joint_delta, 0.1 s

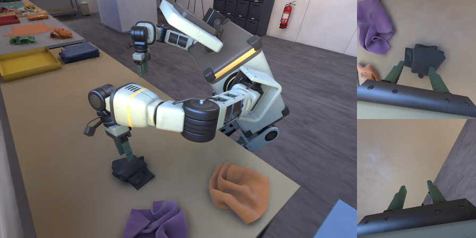R joints 134 45 -79 113 103 -103 -84, 469 -200 134, 1 0 -100, -45 -89 -1, 54. L joints 144 44 -107 84 -84 107 66, 557 365 96, -18 31 -93, 47 -80 -36, 64. Torso joints 281. Base. Camera 461 872 626, -14 -78 -61, -98 17 0

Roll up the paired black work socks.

R500499500501500500501500 L498520508517504484501500 B500500500
